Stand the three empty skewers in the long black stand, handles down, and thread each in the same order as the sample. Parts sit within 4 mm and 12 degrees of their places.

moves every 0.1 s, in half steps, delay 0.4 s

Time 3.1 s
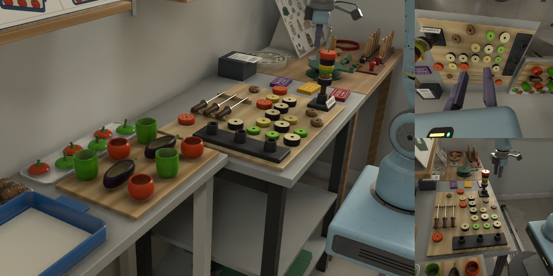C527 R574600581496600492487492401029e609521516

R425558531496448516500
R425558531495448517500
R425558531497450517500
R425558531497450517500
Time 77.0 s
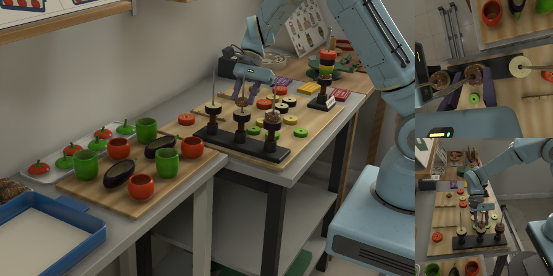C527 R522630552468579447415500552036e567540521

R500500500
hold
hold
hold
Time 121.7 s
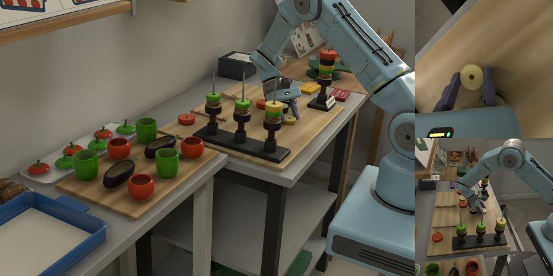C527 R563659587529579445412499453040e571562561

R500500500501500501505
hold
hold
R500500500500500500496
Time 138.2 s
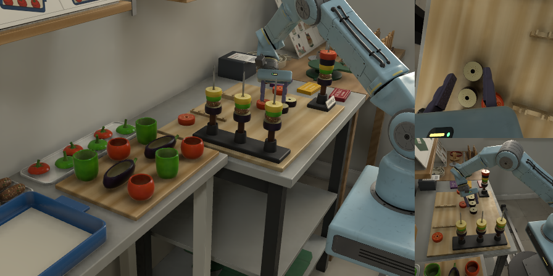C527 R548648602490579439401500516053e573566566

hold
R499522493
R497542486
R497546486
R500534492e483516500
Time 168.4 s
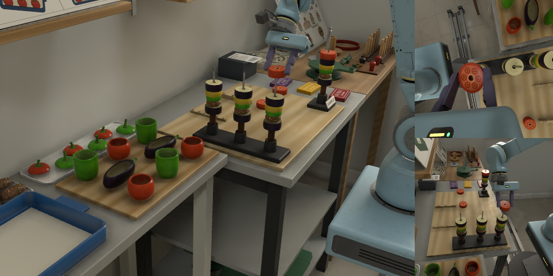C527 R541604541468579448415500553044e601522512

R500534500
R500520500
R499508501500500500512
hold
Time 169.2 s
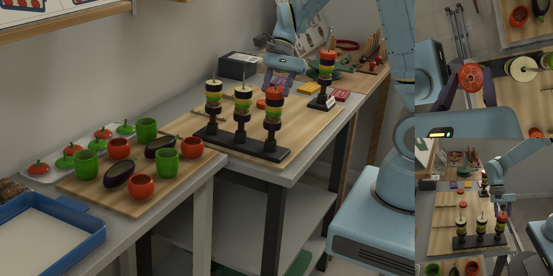C527 R540616541468579448415500553055e594525516

R506502525
R513504552500498500500
R512514576503488500500
R510522590507476499503
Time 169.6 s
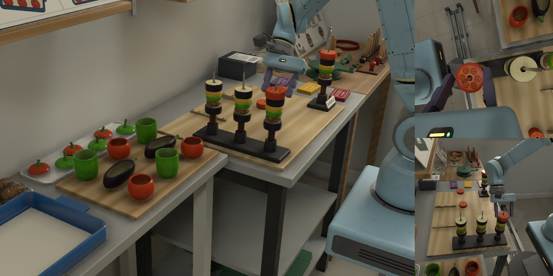C527 R540616541468579448415500553056e594525516

R504532596508464497503
R500536595508452497500
R497540595508446497500e444562577
R498542593506446497500e450566574
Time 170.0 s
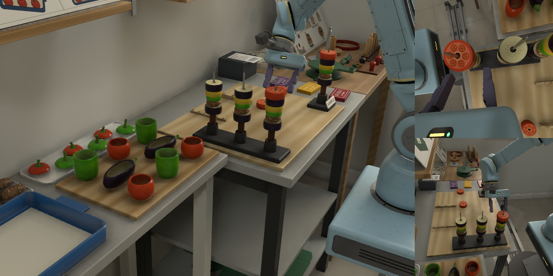C527 R543618553471580447412500547056e590527521

R498542591503444497500
R498542593500444497500
R501542593497444497500
R502542592496446499500
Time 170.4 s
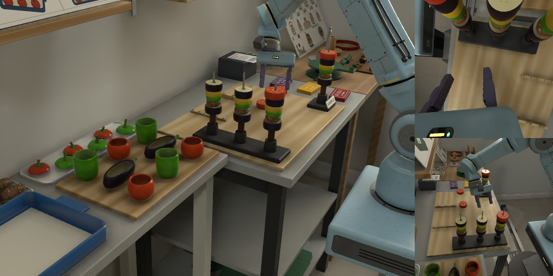C527 R543627577496584445400500508059e576542542

R502544592493448499500
R504544590490450496500
R502542581491464497500
R501536565494480500500
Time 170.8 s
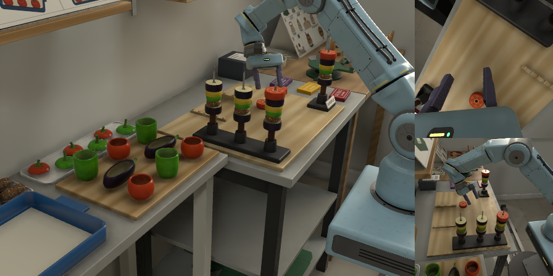C527 R543635595517583447404502471059e571556555

R502528544497490500500
R499524524
R500512511
R501504504
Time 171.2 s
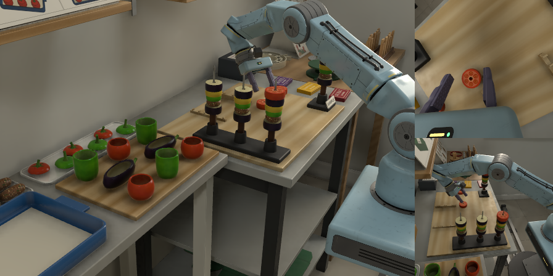C527 R544645614535579450418500442059e567584573

hold
R499500499
hold
hold
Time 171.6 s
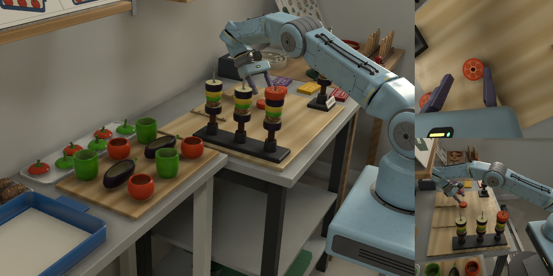C527 R544648618536579450419500441059e567590575

R503522494
R507544487
R505548486
R504536490
R503520497
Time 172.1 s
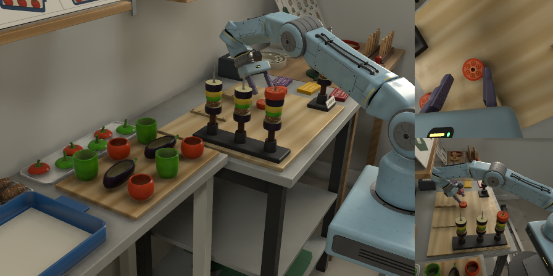C527 R544650617536579450419500441059e567590575

R501508499
hold
hold
hold
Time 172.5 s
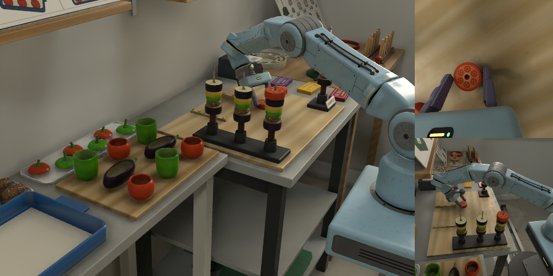C527 R545658615536579450419500441059e567590575

R500500500500500500487
hold
hold
hold
R500500500500500500492
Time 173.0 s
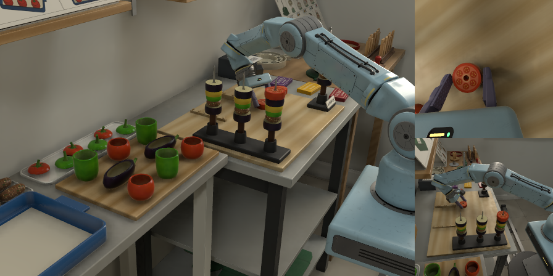C527 R545658615536579450419500441059e567590575

hold
R500502500500500500497
hold
hold
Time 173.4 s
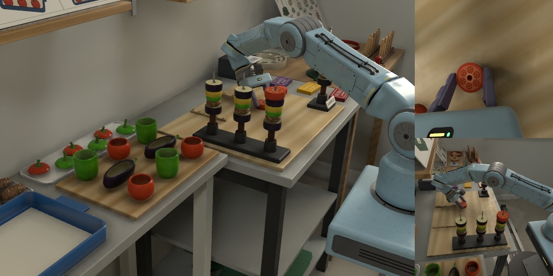C527 R545658615536579450419500441047e567590575

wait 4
R500474497
R501448490500502500500
R504424473500512500500
R508414455500526500500
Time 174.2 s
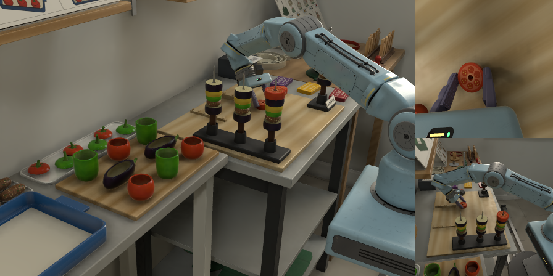C527 R545658615536579450419500441046e567590575

R515414436500538500500
R517422422500548500500
R516430412500554500500
R510434407500554500500
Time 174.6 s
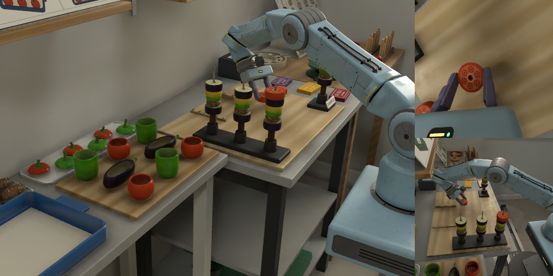C527 R546646611533579448416500446046e569576570

R496432410500554500500
R481430417500554500500
R458428428500556500500
R438430440499556499500
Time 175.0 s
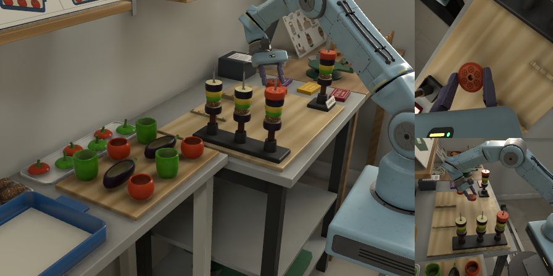C527 R549630594512579440402500480046e577552556

R427434443499554499500
R426442441500550500500
R437456444500536503500
R450468448499522501500e501480448
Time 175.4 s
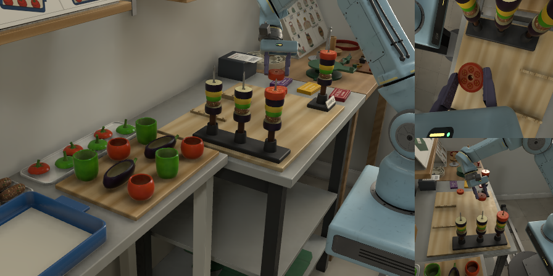C527 R543615577487579440402500521046e582538539

R467482459500510500500
R478490471
R490496487
R497498497
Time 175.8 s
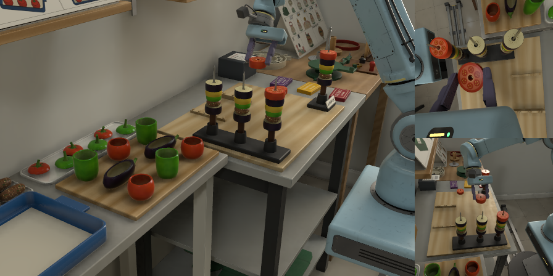C527 R528603565469579447414500550046e583532526

R500500500
hold
hold
R493500482
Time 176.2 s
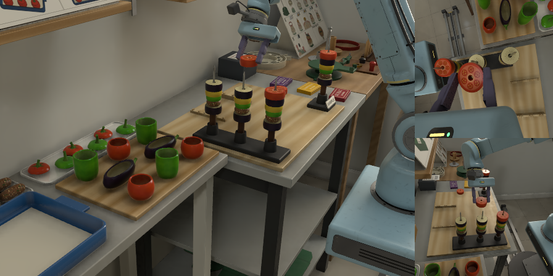C527 R524601560468579448415500553046e583531523

R485500466
R485502466
R491506477
R497518489
R499530496
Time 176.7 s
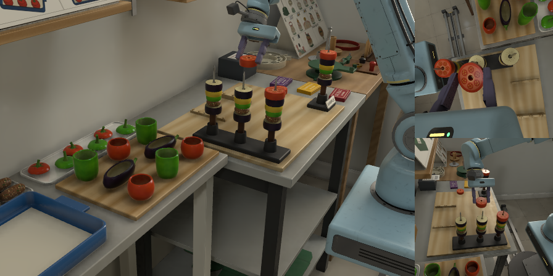C527 R523602557468579448415500552046e583530521

R499546501
R500552500
R500546500
R500534500
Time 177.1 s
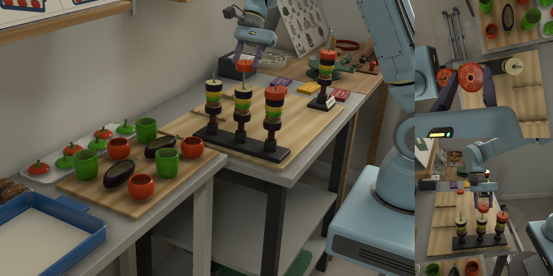C527 R522604553468579448415500552046e582530520

R500520500
R499508501500500500510
hold
hold
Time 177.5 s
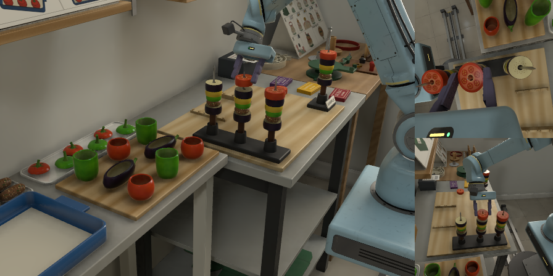C527 R521614553468579448415500552046e578533522

hold
hold
hold
R510500524
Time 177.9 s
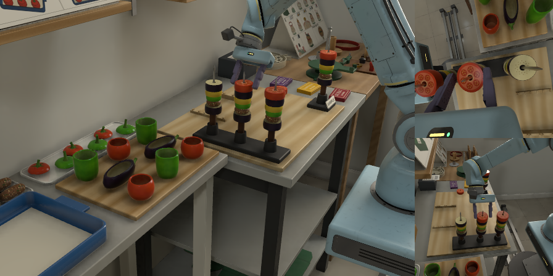C527 R521616553468579448415500552056e578533522

R522502549500498500500
R529506570510486501500
R531508575521474504503
R526510565527464504503
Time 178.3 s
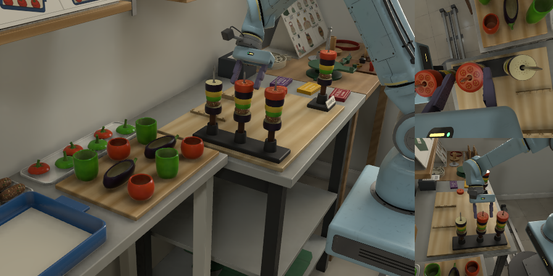C527 R522616555468579448415500552056e578533523

R523510551530456504500
R519512541528452503500
R519512535527452501500
R519512535525450500500
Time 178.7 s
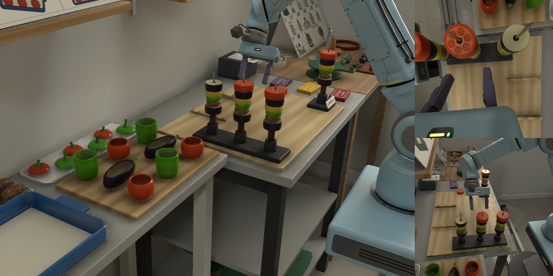C527 R528618570475585453407492536059e577536531

R520512534524448498500
R522514535521448498500
R522516535520448497500
R523516534518448496500
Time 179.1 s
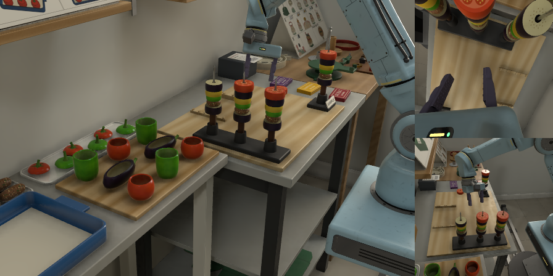C527 R533620578489593465401487498059e577537533

R523516534516446496500
R526514536514446497500
R527514538514446494500e496504504
R529514536513448493500
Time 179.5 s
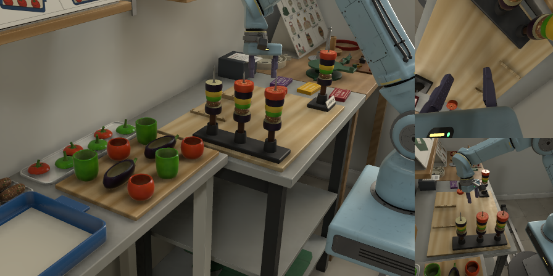C527 R537624586502597477410492458059e576539535

R526516536511448491500
R530516541510446493500
R530514541508444491500
R530514543508446489500
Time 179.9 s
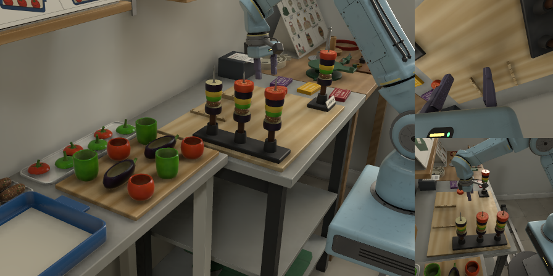C527 R543627594513599491434501425059e576540537

R529514545508446489500
R529514545507446490500
R530512546508446489500
R529512548507448487500
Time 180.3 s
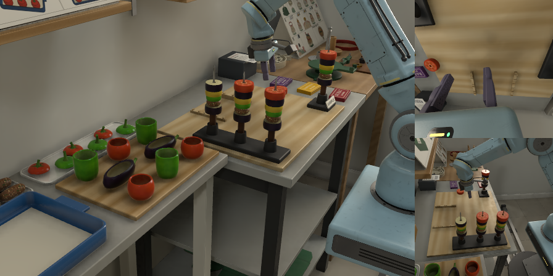C527 R549630602520598502466509407059e577540539

R530512549505448486500
R530512552507446484500
R527514552507448484500
R526514553507450482500
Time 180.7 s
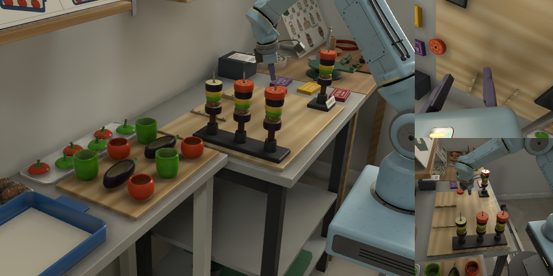C527 R556633613525595519512516402059e579542543

R529514556507448479500
R526512556507448479500
R525514558507450479500
R525520561508452477500
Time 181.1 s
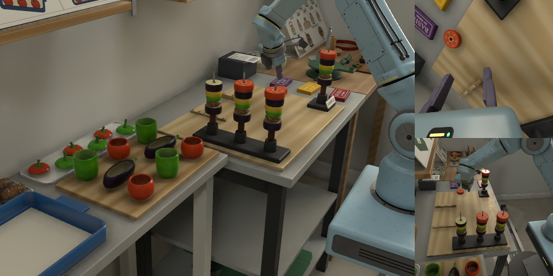C527 R562636625526591533551516415059e580544547

R525524563508454474500
R522532561507464479500
R520538554505476486500
R516536538501488493500
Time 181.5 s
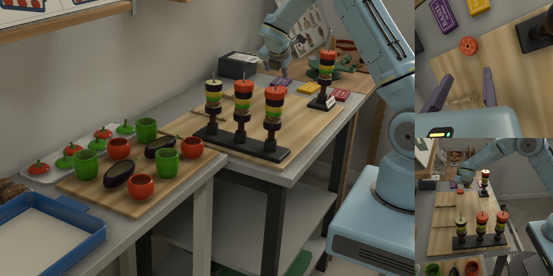C527 R568639638526584548581508442059e580547553

R506528520
R501516507
hold
hold
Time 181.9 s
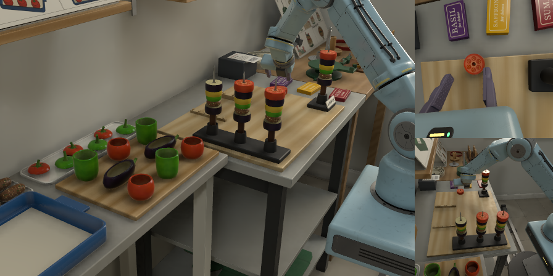C527 R572647649525579555591499459059e579555560

hold
hold
R506520508503500500500
R510540515
R509544514
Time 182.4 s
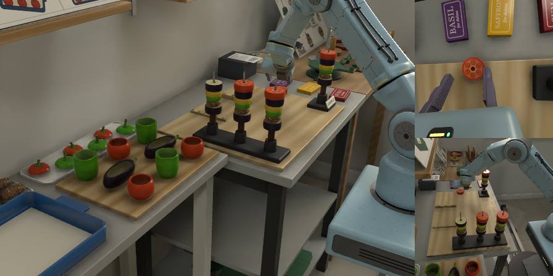C527 R573649650525579556591500459059e578556561

R506532508
R501518504
R500510503
hold
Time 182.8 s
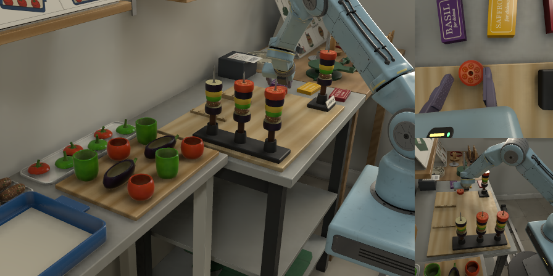C527 R574655652525579556591500459059e576561564

hold
R501500499500500500487
hold
hold
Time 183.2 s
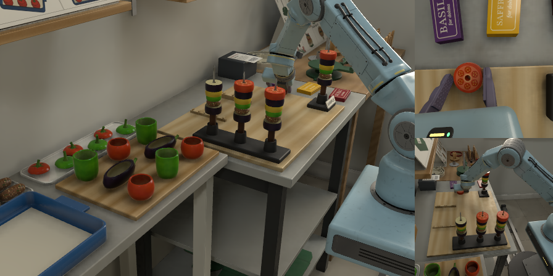C527 R574658653525579557591500459059e575563565

hold
R500500500500500500492
hold
R500500500500500500496
